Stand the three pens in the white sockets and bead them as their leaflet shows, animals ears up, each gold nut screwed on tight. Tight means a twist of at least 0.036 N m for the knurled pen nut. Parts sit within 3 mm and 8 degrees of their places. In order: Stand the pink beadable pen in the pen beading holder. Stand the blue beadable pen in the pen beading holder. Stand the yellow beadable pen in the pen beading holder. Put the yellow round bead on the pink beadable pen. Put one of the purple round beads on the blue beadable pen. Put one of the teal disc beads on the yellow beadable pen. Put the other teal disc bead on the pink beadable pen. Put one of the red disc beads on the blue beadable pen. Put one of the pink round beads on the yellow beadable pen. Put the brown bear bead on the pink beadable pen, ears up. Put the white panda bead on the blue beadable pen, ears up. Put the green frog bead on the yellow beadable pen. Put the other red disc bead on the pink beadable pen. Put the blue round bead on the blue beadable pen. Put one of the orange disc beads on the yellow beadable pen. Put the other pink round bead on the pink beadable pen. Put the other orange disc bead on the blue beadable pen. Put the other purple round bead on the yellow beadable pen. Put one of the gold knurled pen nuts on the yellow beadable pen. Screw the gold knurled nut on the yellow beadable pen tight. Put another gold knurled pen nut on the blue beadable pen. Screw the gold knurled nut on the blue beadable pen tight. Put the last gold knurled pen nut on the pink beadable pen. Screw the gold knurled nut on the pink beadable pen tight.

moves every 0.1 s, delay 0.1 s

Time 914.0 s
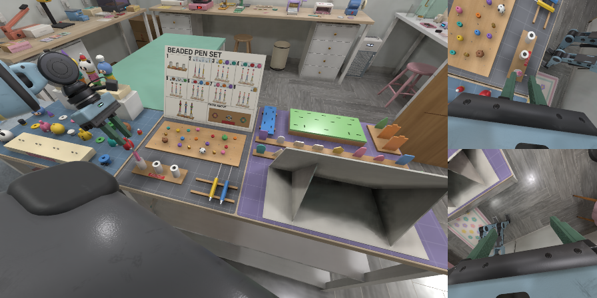C548 R636542230500600501587500450110e617503157 L429594342537592487492489401026e365544286 E530548

L549509488489477519500
L548509487489477519500
L549509487489476519500e546491548
L549509487489476519500e553491546
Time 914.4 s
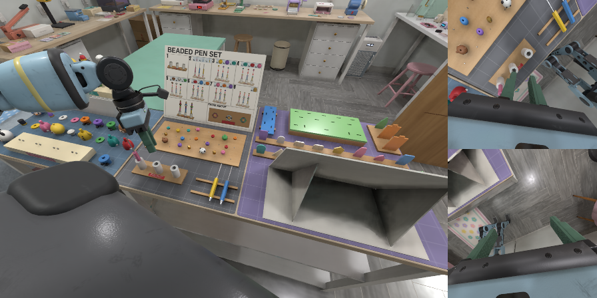C548 R636542230500600500587500450110e617503157 L450597337514597480530477408026e378541305 E530548

L549508487489476519500e556493541
L548508486489476519500e561495536
L549507486489477519500
L550507486489477519500
